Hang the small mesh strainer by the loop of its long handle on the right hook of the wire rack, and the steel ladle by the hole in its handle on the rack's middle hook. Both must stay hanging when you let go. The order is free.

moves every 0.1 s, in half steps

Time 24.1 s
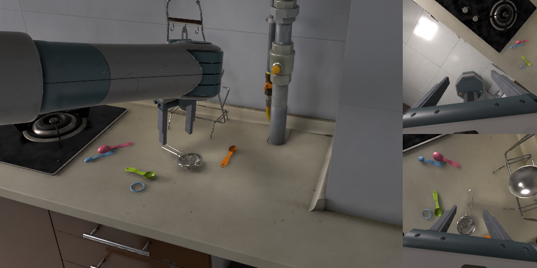C531 R475672528491599509579501562080e494582439 L330587478500600500592500539128e270520417

R498500483476500476500
R499498489484500485500
hold
hold
R498498496498500499500
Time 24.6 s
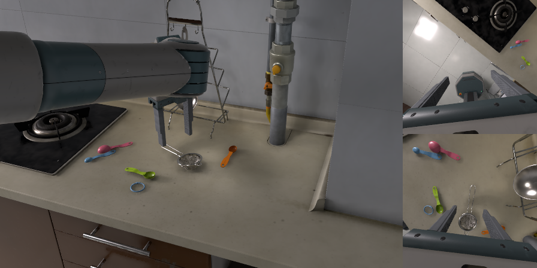C531 R475672527500600500579500562080e488583444 L330587478500600500592500539128e270520417

hold
hold
hold
hold
R498516499500500500462
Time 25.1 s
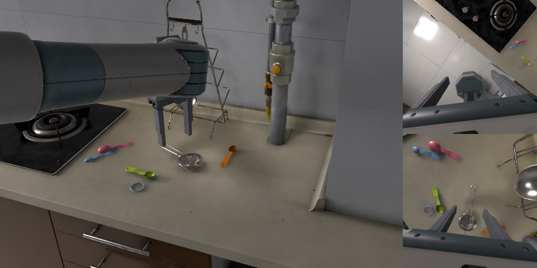C531 R475673527500600500579500562075e487584445 L330587478500600500592500539128e270520417

R500534500
R499550502
R500554503
R499550502
R500542500
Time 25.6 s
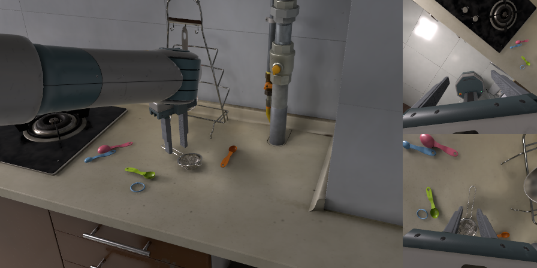C531 R475682528500600499579501562042e483588446 L330587478500600500592500539128e270520417

R500536497
R498532496
R500522497
hold
hold
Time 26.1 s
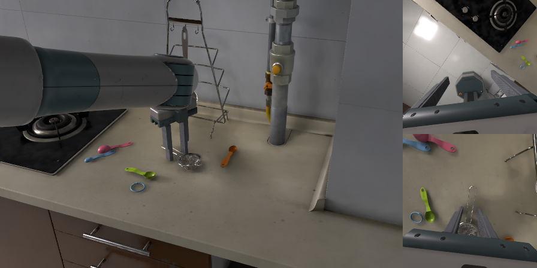C531 R475688528500600500579500562042e480591447 L330587478500600500592500539128e270520417

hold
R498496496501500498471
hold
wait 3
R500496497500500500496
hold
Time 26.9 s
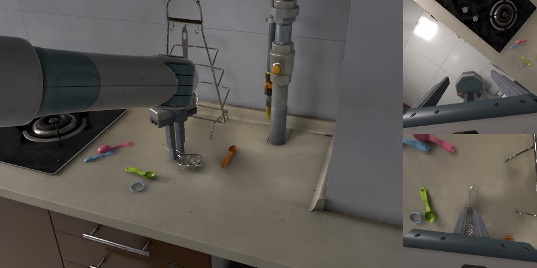C531 R475688528500600500579500562016e480591447 L330587478500600500592500539128e270520417

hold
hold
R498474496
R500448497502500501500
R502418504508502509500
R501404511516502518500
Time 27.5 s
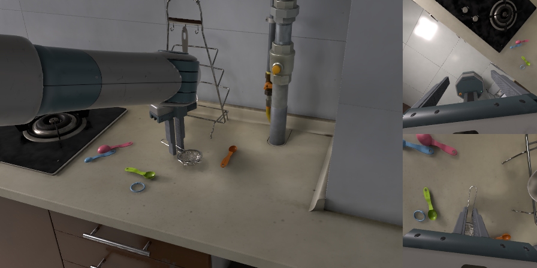C531 R475682528500600501579500562018e483588446 L330587478500600500592500539128e270520417

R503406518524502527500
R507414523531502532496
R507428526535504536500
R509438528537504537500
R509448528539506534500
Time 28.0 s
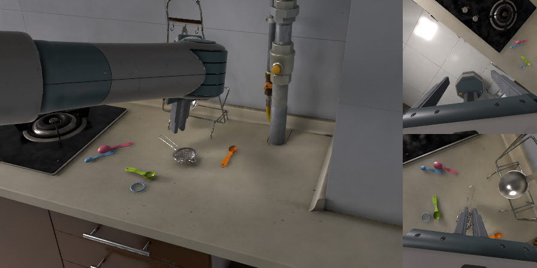C531 R477667533480596520580504560014e496581436 L330587478500600500592500539128e270520417

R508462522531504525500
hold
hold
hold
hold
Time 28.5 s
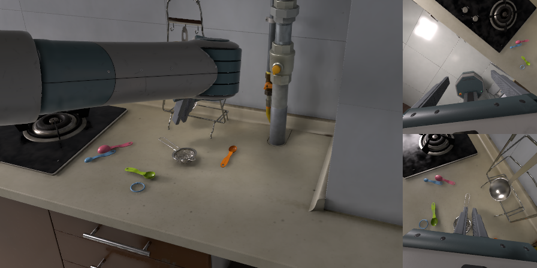C531 R478662536470589533580505560014e501578431 L330587478500600500592500539128e270520417

hold
R495502493495500496540
R491508492489500491540
R485518490481502485540
R480526489473504479526
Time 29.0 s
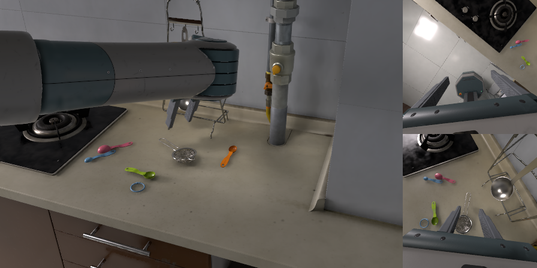C531 R477664536473592529580505559068e499579433 L330587478500600500592500539128e270520417

R477530487469504475500
R476530488466504472500
R478530492467504471500
R481528495468504469500
R486524502476502473500
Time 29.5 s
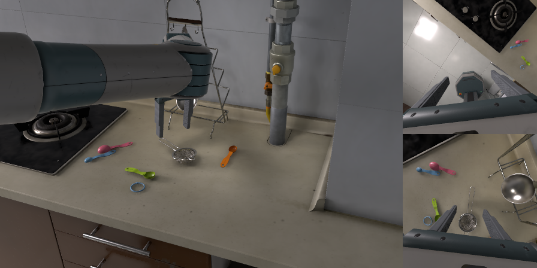C531 R473671534490599509583503556080e487584445 L330587478500600500592500539128e270520417

R489516504482500478500
R493508505488500486500
hold
hold
hold
